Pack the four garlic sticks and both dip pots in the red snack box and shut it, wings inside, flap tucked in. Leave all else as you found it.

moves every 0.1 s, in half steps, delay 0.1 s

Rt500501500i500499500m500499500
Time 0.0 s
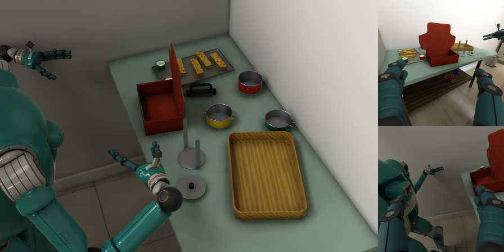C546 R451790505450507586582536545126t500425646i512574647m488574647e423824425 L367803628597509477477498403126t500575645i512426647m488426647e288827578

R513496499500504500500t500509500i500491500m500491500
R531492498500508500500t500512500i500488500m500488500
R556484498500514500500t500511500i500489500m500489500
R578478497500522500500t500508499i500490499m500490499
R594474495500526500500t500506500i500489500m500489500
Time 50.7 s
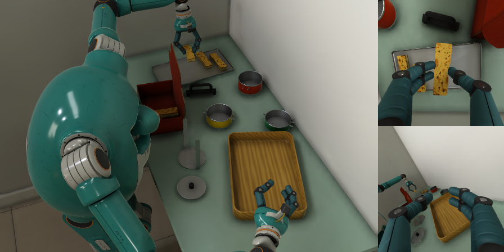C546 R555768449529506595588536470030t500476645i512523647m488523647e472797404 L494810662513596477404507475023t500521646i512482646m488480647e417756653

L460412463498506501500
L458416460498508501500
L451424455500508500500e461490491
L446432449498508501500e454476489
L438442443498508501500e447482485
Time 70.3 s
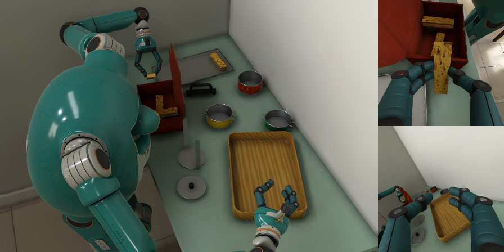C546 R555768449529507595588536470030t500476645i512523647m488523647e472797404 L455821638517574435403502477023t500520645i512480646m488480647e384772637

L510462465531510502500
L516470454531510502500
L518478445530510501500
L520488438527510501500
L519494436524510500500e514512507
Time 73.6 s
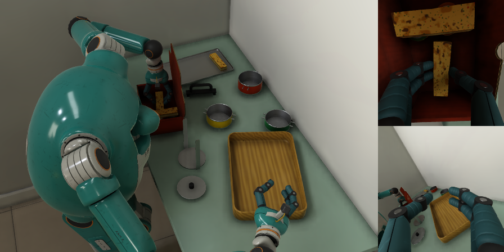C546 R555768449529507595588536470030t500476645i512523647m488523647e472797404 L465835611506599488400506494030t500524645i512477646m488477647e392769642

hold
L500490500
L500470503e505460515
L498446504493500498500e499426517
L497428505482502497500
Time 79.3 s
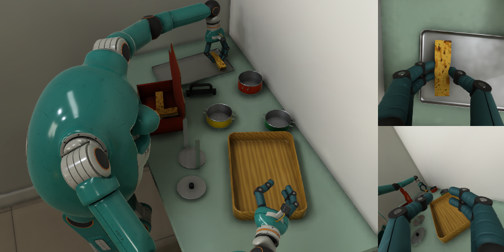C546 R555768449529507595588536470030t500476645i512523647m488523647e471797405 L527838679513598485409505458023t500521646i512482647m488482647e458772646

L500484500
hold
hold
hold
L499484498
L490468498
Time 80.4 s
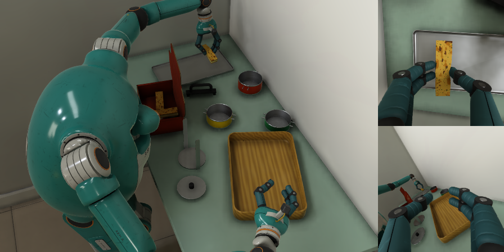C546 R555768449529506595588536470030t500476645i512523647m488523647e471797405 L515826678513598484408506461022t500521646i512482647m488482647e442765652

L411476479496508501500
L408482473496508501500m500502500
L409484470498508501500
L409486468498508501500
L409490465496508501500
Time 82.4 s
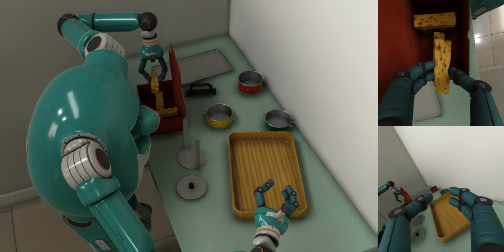C546 R555768449529507595588536470030t500476645i512523647m488523647e472797404 L462815619507596475401505491021t500521645i512482647m488483647e384764639

L511500467
L505500485
hold
hold
L503516500500502500500
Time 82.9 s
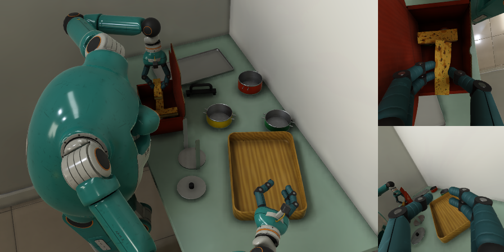C546 R555768449529507595588536470030t500476645i512523647m488523647e472797404 L465815611507596474400505492021t500521645i512482647m488483647e388765642

L503534500503504500500
L504548502507502499500
L503552500508502501500
L502544499507500499500
L500532500506500500500
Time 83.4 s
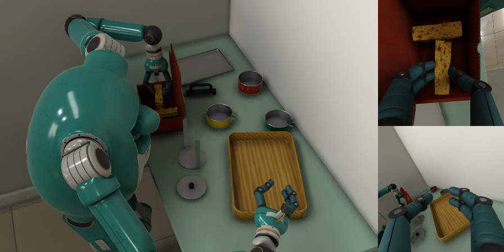C546 R555768449529507595588536470030t500476645i512523647m488523647e472797404 L465825611506597477400505495021t500521645i512482647m488483647e389767642

L500522500
L500516500
L500510500
L500504500502500499500
hold
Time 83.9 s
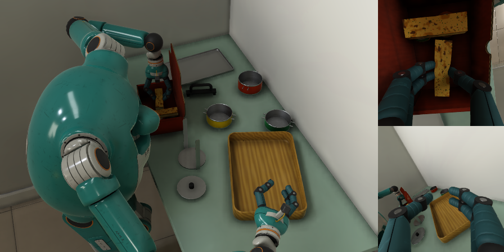C546 R555768449529507595588536470030t500476645i512523647m488523647e472797404 L465831611506598480400505495021t500521645i512482647m488483647e390769642

hold
Lt500499500
Lt500501500i500499500m500499500
Lt500505500i500495500m500494500
Lt500507500i500492500m500491500
Lt500506500i500493500m500492500
hold
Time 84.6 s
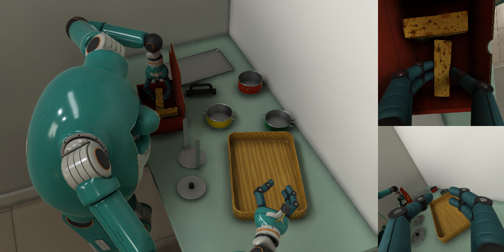C546 R555768449529507595588536470030t500476645i512523647m488523647e472797404 L465831611507598480400506495030t500525645i512478647m488478647e390769641

hold
hold
L500498500
L498484501
L496468501498500501500
L491452502492498499500
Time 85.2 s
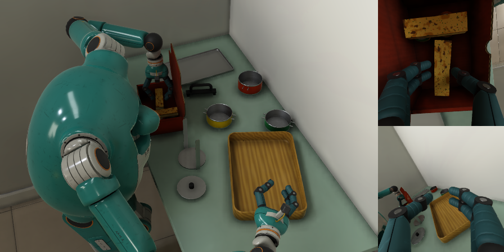C546 R555768449529507595588536470030t500476645i512523647m488523647e472797404 L465829612507598481400506495038t500528645i512473647m488473647e390769642

L485440505486494496500
L475438508486488496500
L469444510490486498500
L474460509493488498500
L481476506494490500500
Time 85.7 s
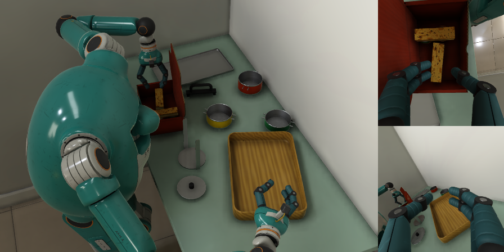C546 R555768449529506595588536470030t500476645i512523647m488523647e472797404 L460814613511596472401507487038t500528645i512473647m488473647e381764637

L490488503
hold
hold
hold
L502500499
L504500499 B499500500
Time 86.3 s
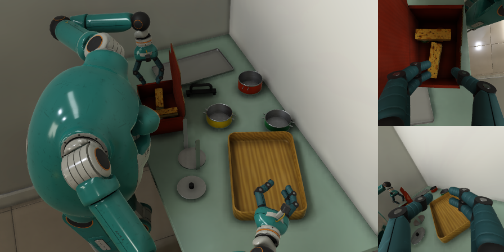C546 R555768449529507595588536470030t500476645i512523647m488523647e472797404 L458811614512595471402507482038t500528645i512473647m488473647e377764635

L506500500 B498500500
L507500502 B496500501
L508500501 B495500501
L511500498 B495500501
L514500498 B494499501
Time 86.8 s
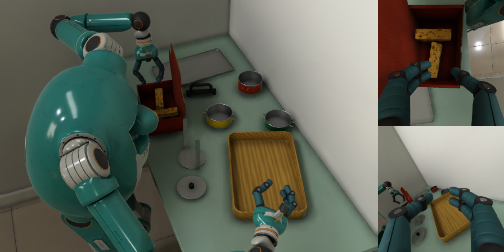C546 R554768449529507595588536470030t500476645i512523647m488523647e470797405 L458811614512595471402507482038t500528645i512473647m488473647e377764636

L516502500 B493499502
L518500500500502500500 B492500502
L521500500 B491500502
L521500500 B490499502
L523500499 B489499502
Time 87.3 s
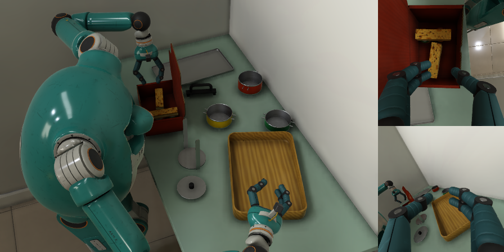C546 R550768450529507596589536471030t500476645i512523647m488523647e467797405 L458811614512595470402507482038t500528645i512473647m488473647e378764639

L526500497502500499500 B489499502
L528500500 B488500503
L530500501500502500500 B487500503
L530500501 B486499503
L530500499 B486499503
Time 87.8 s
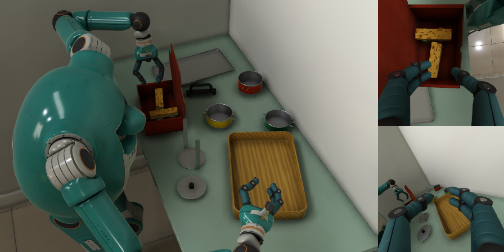C546 R545768451528507596589536472030t500476645i512523647m488523647e462797405 L458811614512595471402507482038t500528645i512473647m488473647e378763644

L533498496 B485499503
L536500499502502499500 B485499503
L537500501 B484499503
L536500499500502500500 B484499504
L537500498 B483499504
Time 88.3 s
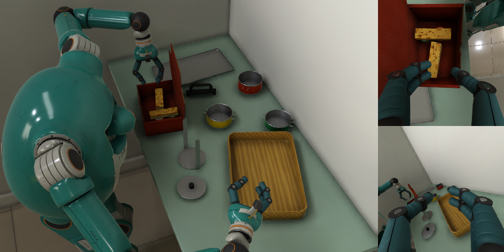C546 R537768452527507596589536473030t500476645i512523647m488523647e455797405 L458811614512595471402507482038t500528645i512473647m488473647e378761648

L537500498 B483499503
L537500498 B483499503
L537500498500502500500 B483499504
L538500500 B483499504
L538500500 B483499504
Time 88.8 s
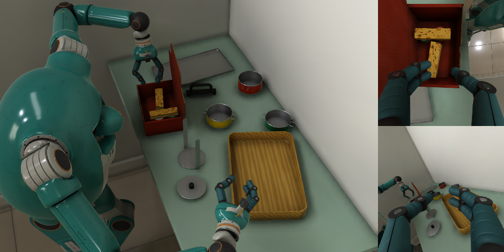C546 R529768454525507597590536474030t500476645i512523647m488523647e447797406 L457811614512595471402507482038t500528645i512473647m488473647e379758651

L539498498 B483499503
L539498498502502499500 B483499503
L538500501 B483499504
L537500499 B483499504
L534500499 B484500503
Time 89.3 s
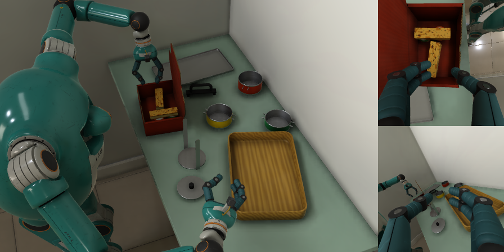C546 R520768455524507597590536475030t500476645i512523647m488523647e439797406 L457811614512595471402507482038t500528645i512473647m488473647e379754652

L536500501 B484500503
L536500501500502500500 B484499503
L533498500 B485499503
L532498499 B486499503
L530500500 B486499503
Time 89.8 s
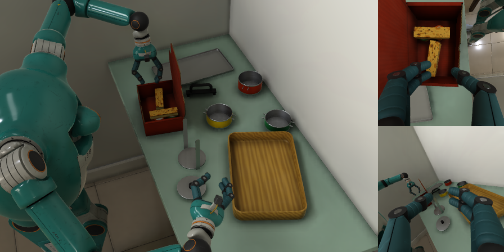C546 R512768456523507597590536476030t500476645i512523647m488523647e432797406 L457811614512595471402507482038t500528645i512473647m488473647e379749652

L530500500 B487499503
L528500501 B488499503
L526500501 B488499503
L523500501499502498500 B489500502
L520500500 B490500502
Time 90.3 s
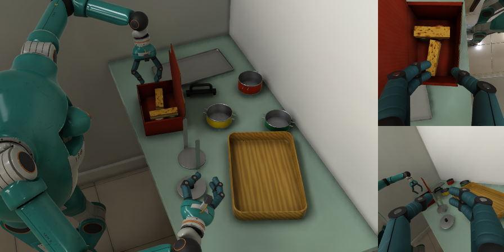C546 R506768457522507597591536477030t500476645i512523647m488523647e426797406 L456811614512595471402507482038t500528645i512473647m488473647e378748652

L521500502 B491500502
L520500500 B492499502
L517500500 B493499501
L514500499 B494500501
L512500499 B494500501
